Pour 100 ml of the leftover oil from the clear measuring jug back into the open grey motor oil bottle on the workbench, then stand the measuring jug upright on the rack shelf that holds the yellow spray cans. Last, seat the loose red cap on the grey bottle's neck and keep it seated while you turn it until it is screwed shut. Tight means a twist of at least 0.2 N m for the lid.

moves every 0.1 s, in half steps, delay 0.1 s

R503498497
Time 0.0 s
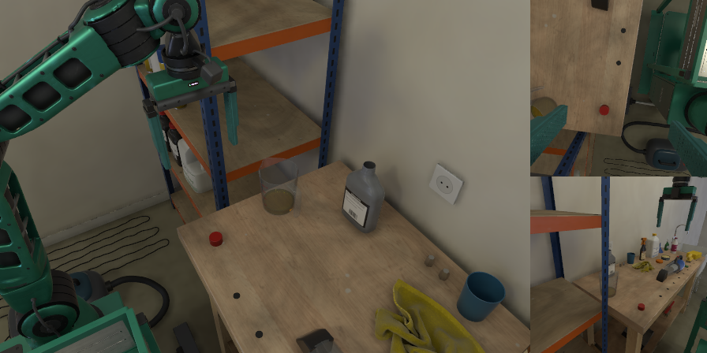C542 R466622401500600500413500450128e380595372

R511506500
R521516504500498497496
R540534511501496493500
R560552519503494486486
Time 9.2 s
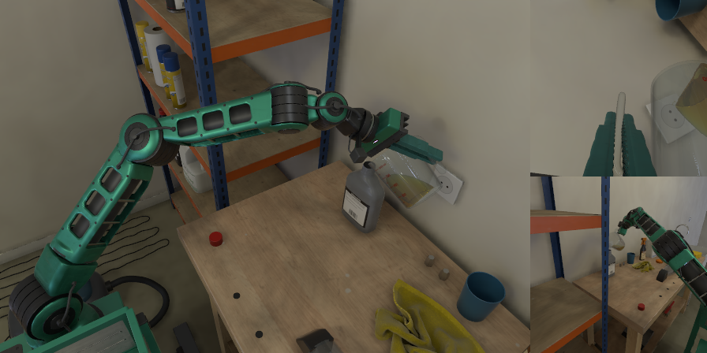C542 R595646423590542494464583542009e435633425

hold
hold
hold
hold
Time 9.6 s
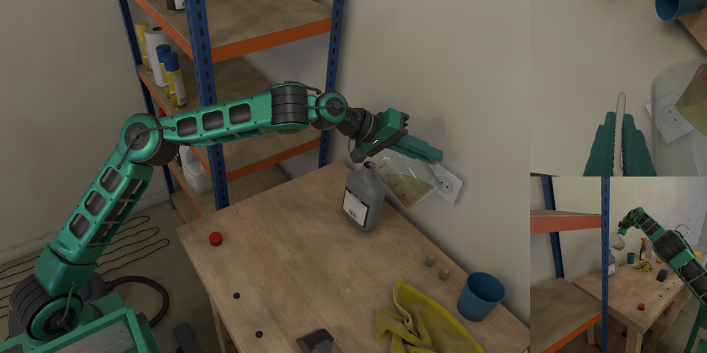C542 R595647423590542494464583542009e435633425

hold
hold
hold
hold
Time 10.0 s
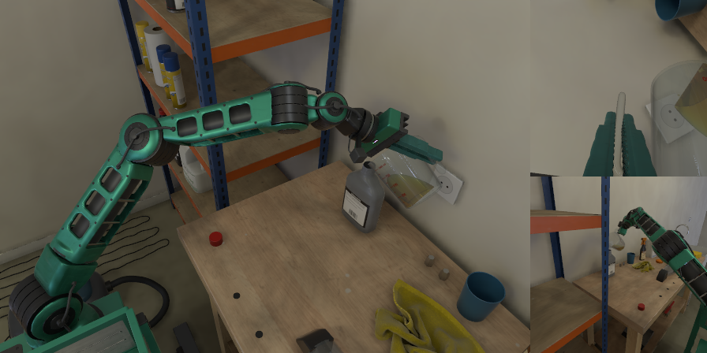C542 R595647423590542494464583542009e435633425

R499494501497500497500
R496490504494500494500
R493488507493500493500
R493486504491500492500
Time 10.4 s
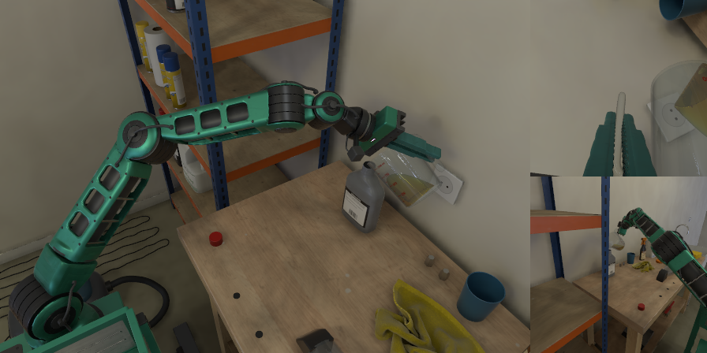C542 R594645424592539492467586539009e432634428

R490484510490500490500
R490482513489500489500
R487478513487500487500
R487476516486500486500
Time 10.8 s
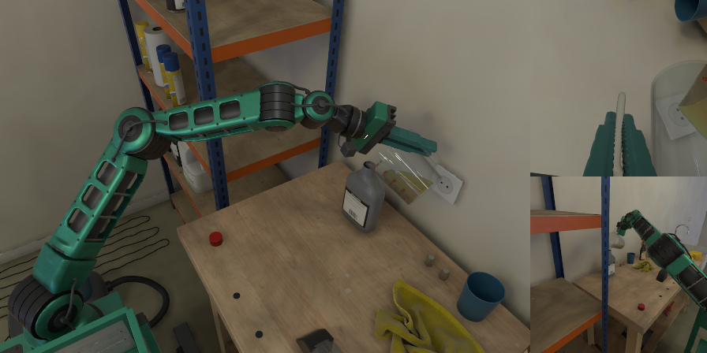C542 R591642427595530490474592531009e427636435

R490482513489500489500
R494488506493500496500
R497492500497500497500
hold
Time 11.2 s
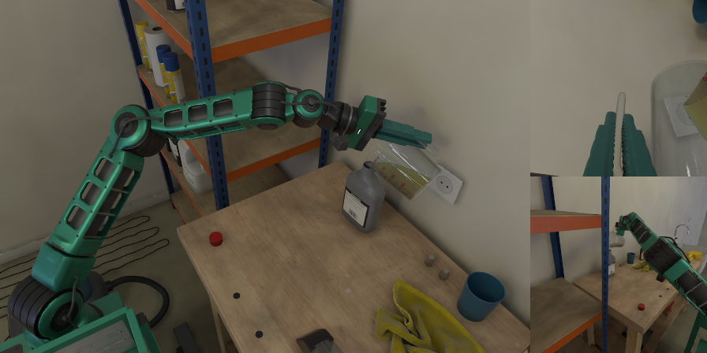C542 R589639429596524488479595525009e424638440

R501500501499500499500
R501496499
R500496500499500499500
hold
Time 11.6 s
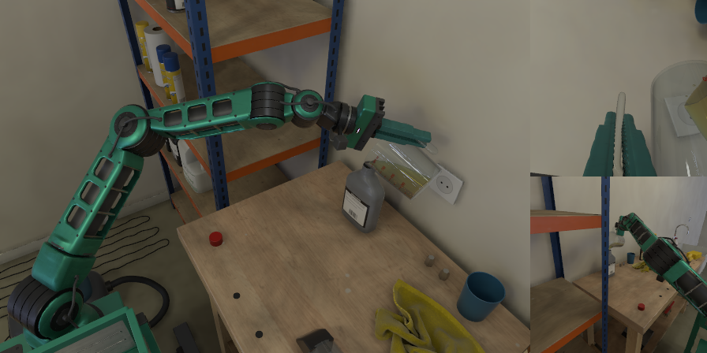C542 R589638429597523488480595524009e423638441

R501498501e485514524
R500496500499500499500e485514524
hold
hold
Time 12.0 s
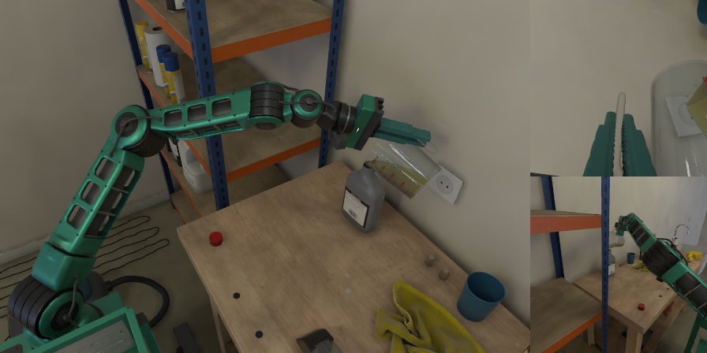C542 R588638430597522488481595523009e423639442

R500498500499500499500
R500496500
R501496501
R501496499499500499500
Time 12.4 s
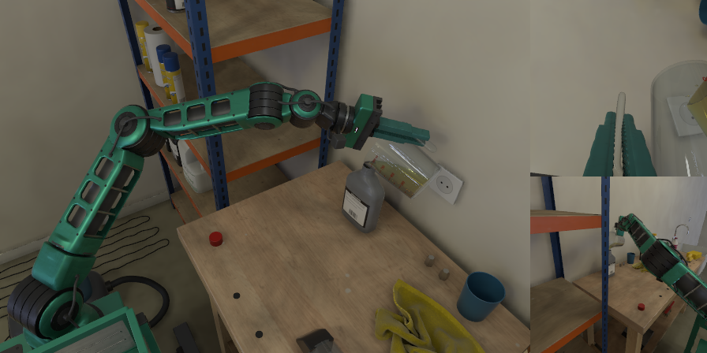C542 R588638430597522487482596522009e423639442

hold
R500496500
R500496497499502499500
hold
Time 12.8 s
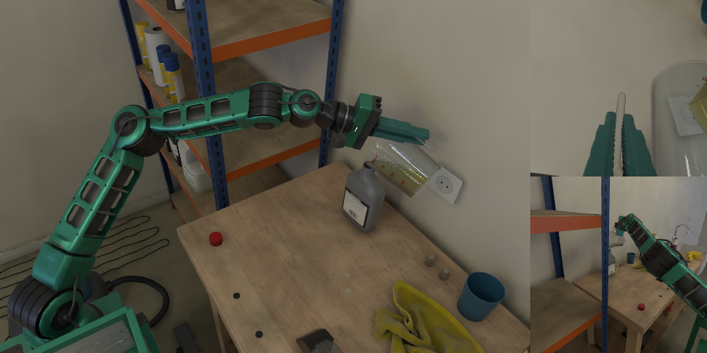C542 R588637430597521487482596521009e422640443

R500498500499500499500
hold
R500498500499500499500
R501496499
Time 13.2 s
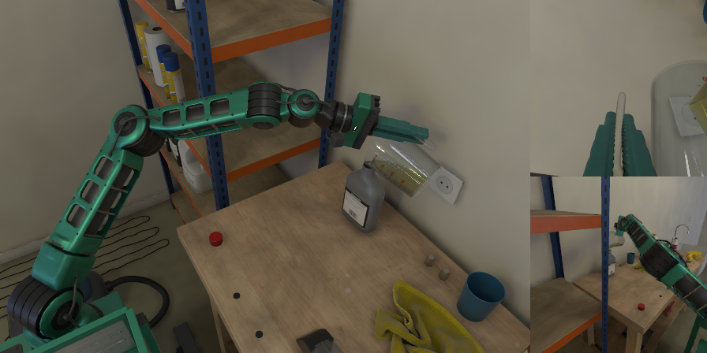C542 R588637431597519487483597520009e422640444

R500496500499500499500
hold
R499498501499500499500
hold
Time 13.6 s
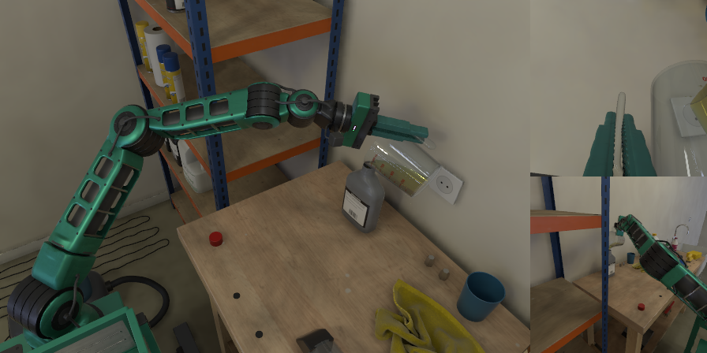C542 R587637431597518486484597519009e421641445

R500498503499500499500
R501496499
R500496500499500499500
hold
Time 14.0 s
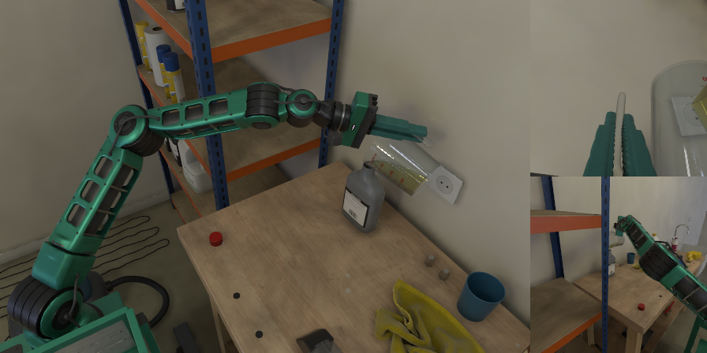C542 R587636431597517486485597518009e421641445

R500498500499500499500
R500496500
R500496500499500499500
hold
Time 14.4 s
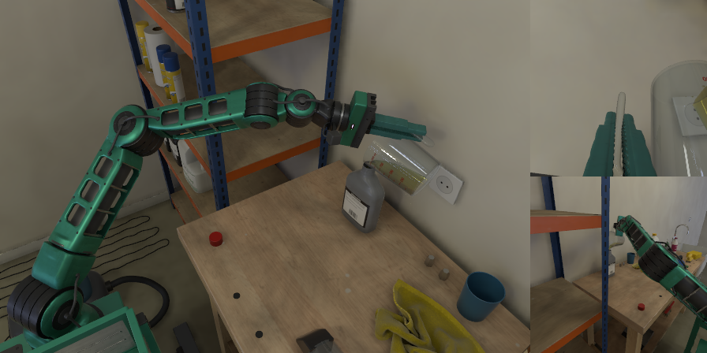C542 R586636432598516486486598517009e421642446

R501498499
hold
hold
hold
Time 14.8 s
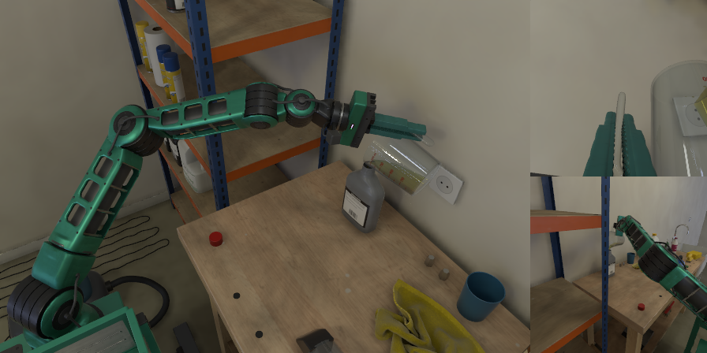C542 R586636432598516486486598517009e420642446

hold
hold
hold
hold
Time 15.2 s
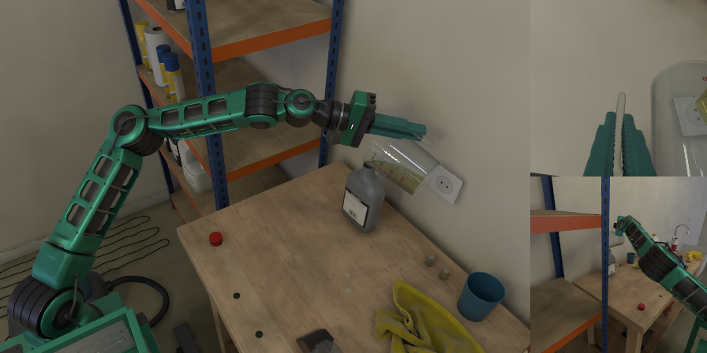C542 R586636432598516486486598517009e420642446

hold
hold
hold
hold
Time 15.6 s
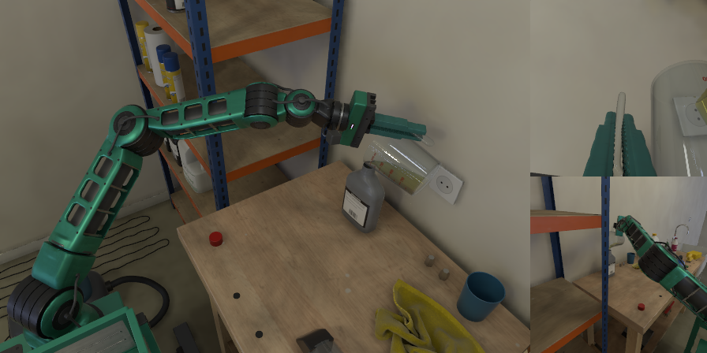C542 R586636432598516486486598517009e420642446

hold
hold
hold
hold
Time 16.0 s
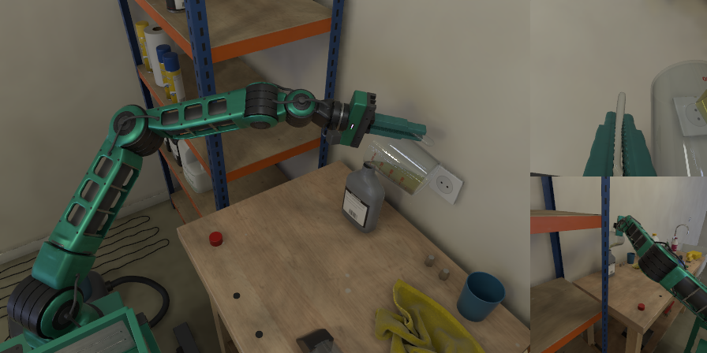C542 R586636432598516486486598517009e420642446

hold
hold
hold
hold
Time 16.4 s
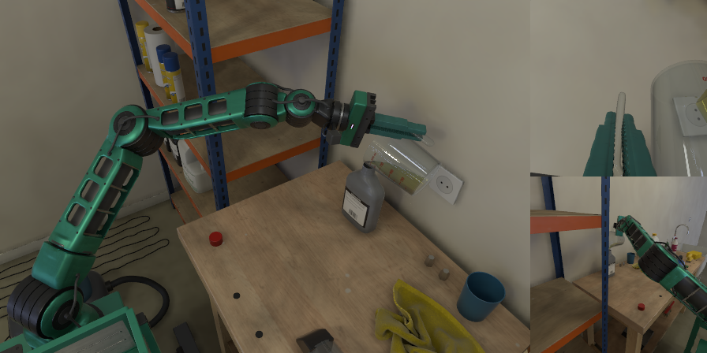C542 R586636432598516486486598517009e420642446

hold
hold
hold
hold
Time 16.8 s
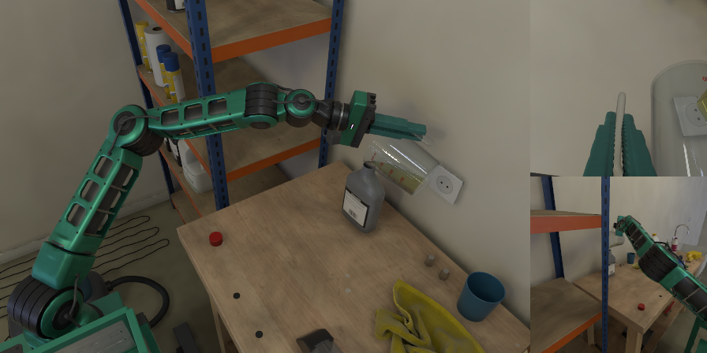C542 R586636432598516486486598517009e420642446

hold
hold
hold
hold
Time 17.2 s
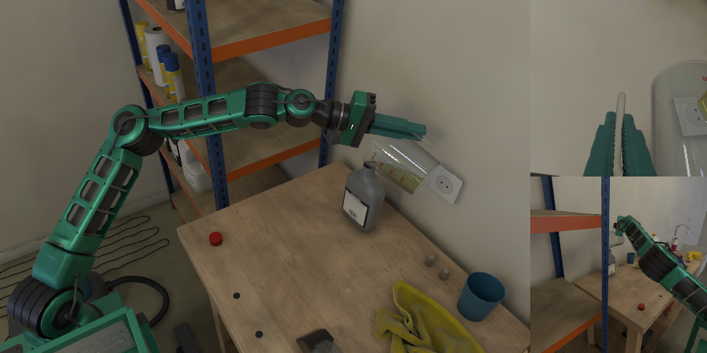C542 R586636432598516486486598517009e420642446

hold
hold
hold
hold
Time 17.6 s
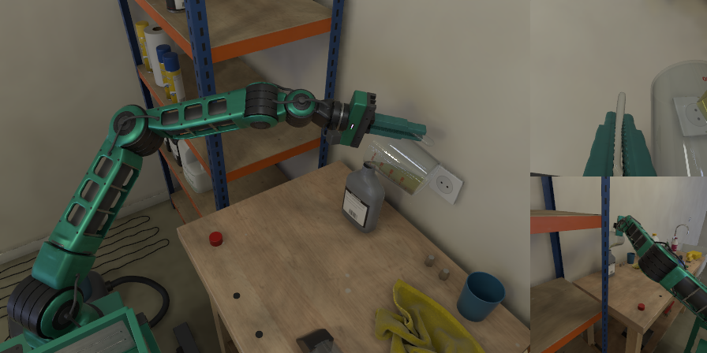C542 R586636432598516486486598517009e420642446

hold
hold
hold
hold
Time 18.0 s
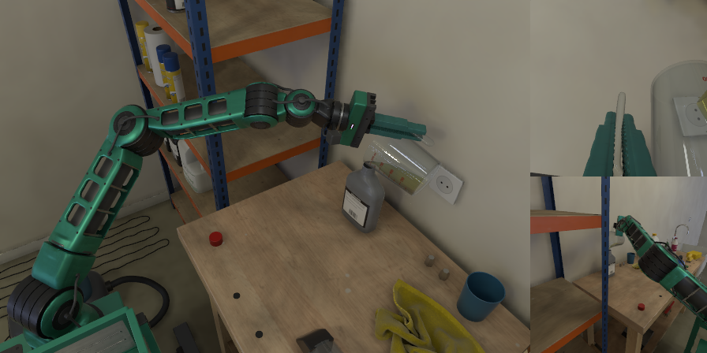C542 R586636432598516486486598517009e420642446

hold
hold
hold
R504500496
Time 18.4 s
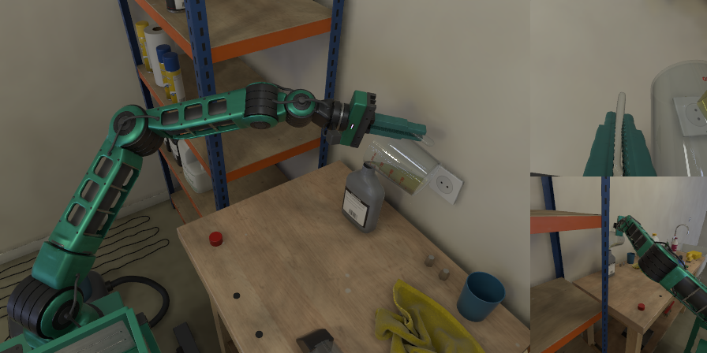C542 R586636432598516486486598517009e420642446

R510510487509500506500
R518522479516500513500
R525528469523500519500
R528536469527498524500
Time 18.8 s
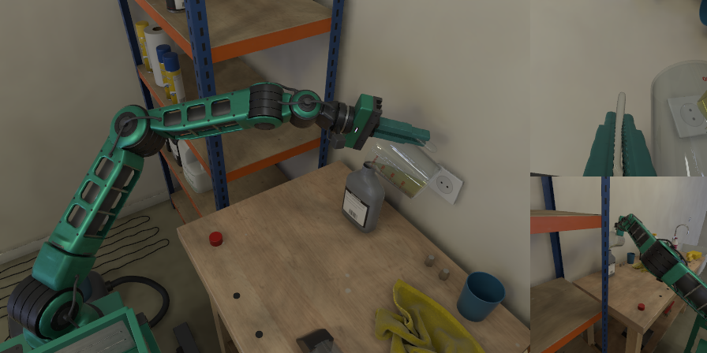C542 R590640429596526488478594527009e425638440

R518524467529498525500
R501510476530498526500
R465478491529500525500
R436456505529500525500
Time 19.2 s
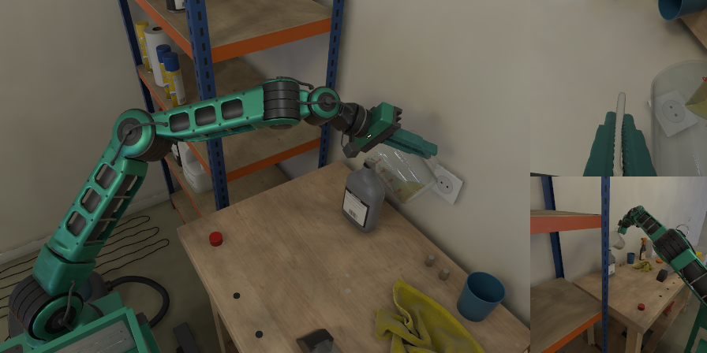C542 R590643424590543495463582543009e431632427

R424452518529500525500
R430462518530500526500
R434476533530500526500
R437488539530500526500
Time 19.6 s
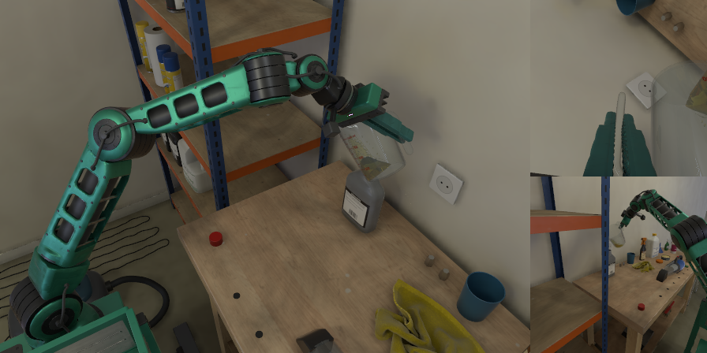C542 R573634429579560507449561560009e426618409

R441504552530498526500
R444514555531498525500
R447524563531500528500
R447530569530498526500e497496492
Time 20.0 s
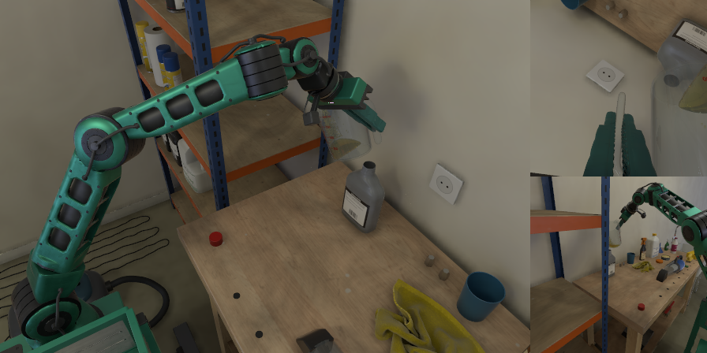C542 R559636441567571522439536571009e425614400

R447534574530494526500
R446538581527490527500
R449544584524482527500
R449550587522476524500
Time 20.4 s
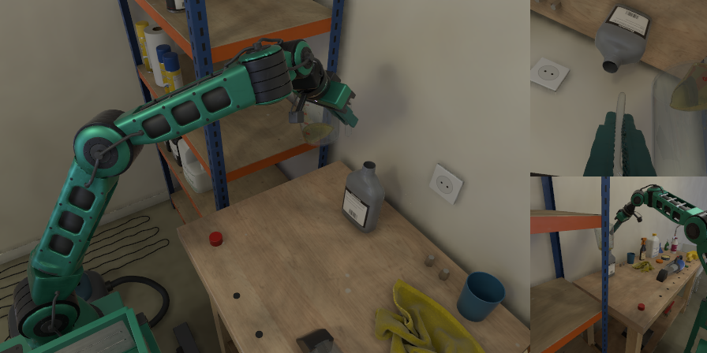C542 R547644457551576540430510570009e428614395

R447554588517472520500
R445556594512468514500
R448554591506466508500
R450556591504466504500
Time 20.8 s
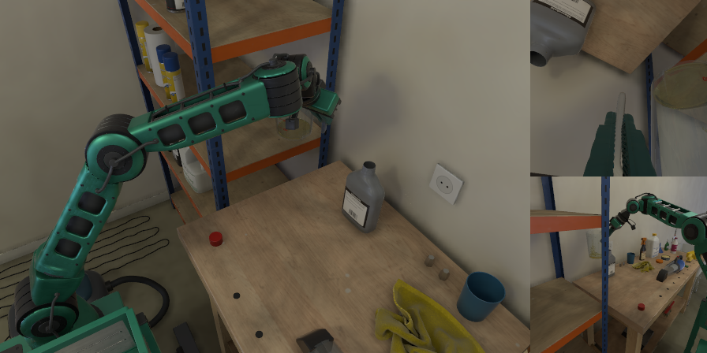C542 R535656477533577555415498553009e431617397

R449556590503464503500
R449558590501462501500
R452556587501462501500
R450558588501464501500
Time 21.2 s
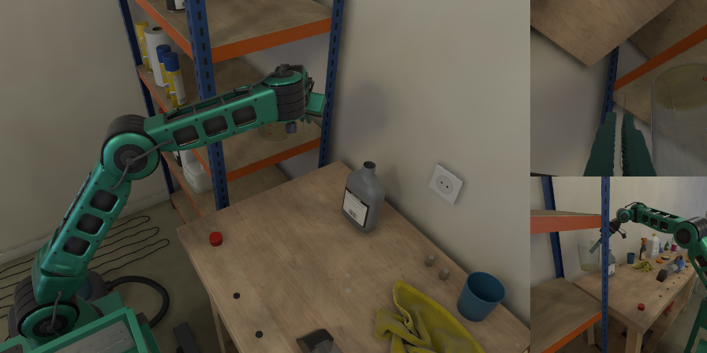C542 R525667494518577562405497532009e434620402

R452556584501466501500
R450556586501468501500
R453556583500470503500
R453556583500474503500
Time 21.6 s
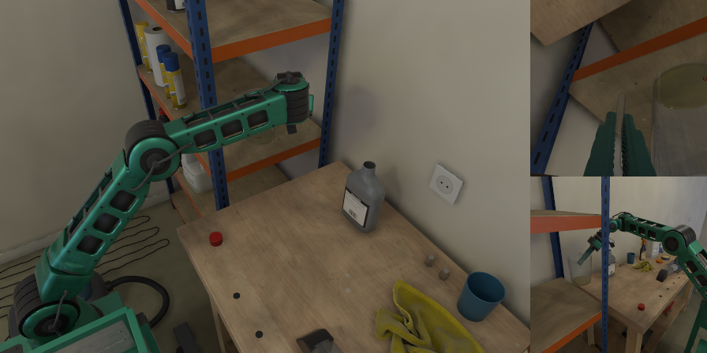C542 R512681515501577564400497505009e442632412

R457554578501480501500
R457550578501484501500
R468542561501490501500
R478536546
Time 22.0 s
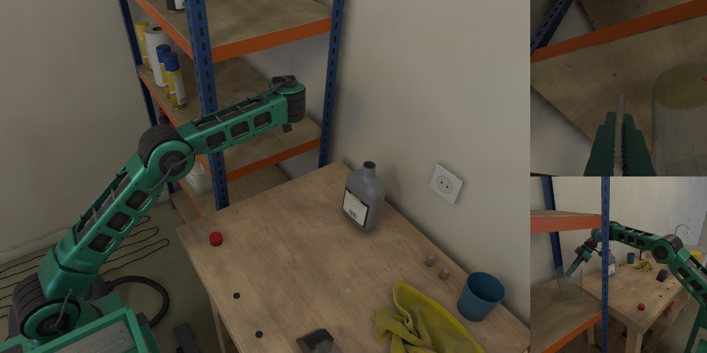C542 R503693531493577564400497492009e444640421

R486524523
R494516509
R500512500
R501510499
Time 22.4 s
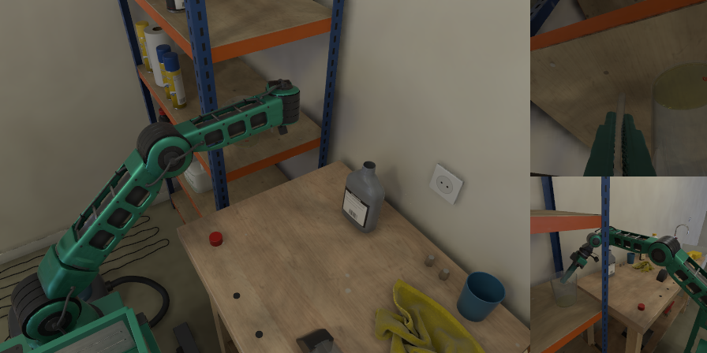C542 R502697535492576564400497492009e442640424

hold
hold
hold
R501500499500500500516
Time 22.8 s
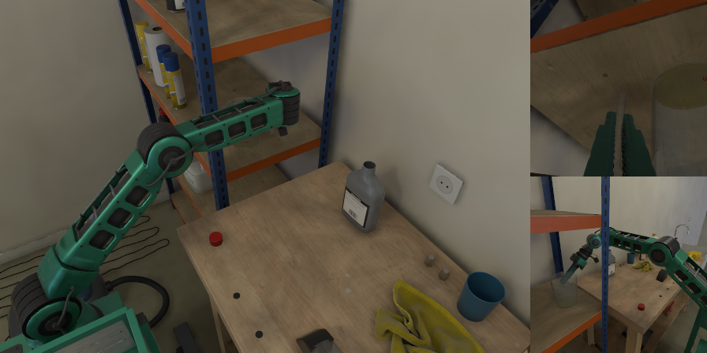C542 R501698535492576564400496492009e442640424

hold
hold
hold
hold
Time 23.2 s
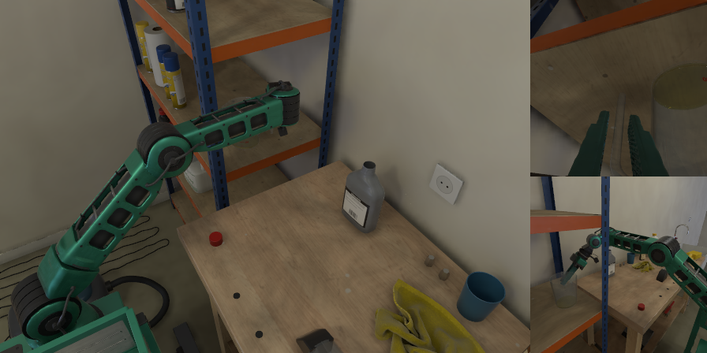C542 R501698535492577564400496492025e442640424

hold
R503496497
R504488490
R503476480
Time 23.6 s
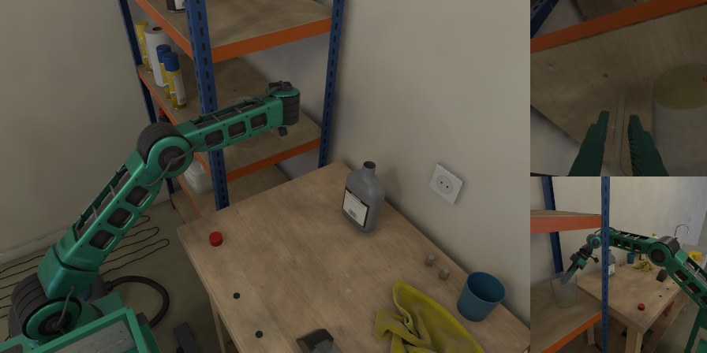C542 R502698534492577564400496492025e442640424

R505456463
R506442450
R513434440500506500500
R516434435500514500503
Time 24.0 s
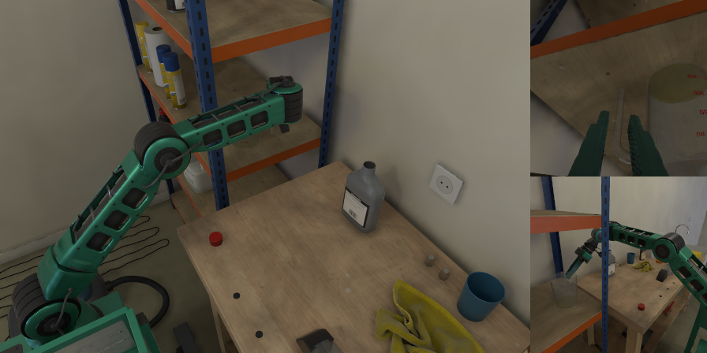C542 R503689526493576564400496493025e442636419

R529438425500524500500
R540446419500532500508
R551454413499538499500
R555462412499538499506
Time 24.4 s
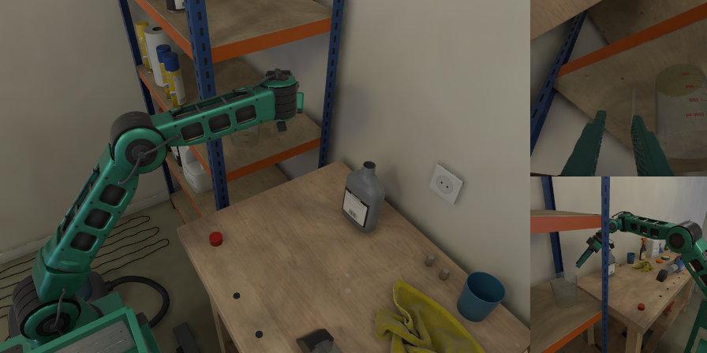C542 R509676511505576564401496512033e434624411

R562464404499540499500
R565468402499540499507
R567470400499540499500
R568474401499540499507
